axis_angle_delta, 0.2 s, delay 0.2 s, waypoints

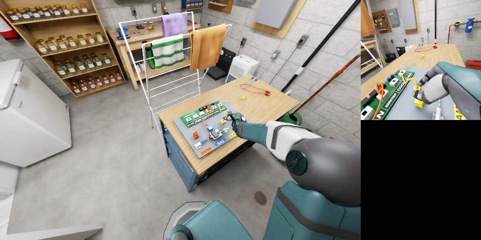R 489 499 85, -4 73 -68, 100 1 -5, 2, tips 15 35 124, 16 59 125, 7 45 63. Base. Head 58 52. Camera -20 237 684, 33 52 -79, 85 -53 0

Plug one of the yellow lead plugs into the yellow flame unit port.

position: 0.0 0.0 -0.5; rotation: -0.96 0.16 0.22 0.2; gripper: 0.0; thumb: 0.1 0.5 -0.1; index: 0.1 -0.6 -0.2; middle: 0.0 0.0 0.0
base: -0.1 0.0 0.0
head: -0.9 -0.1
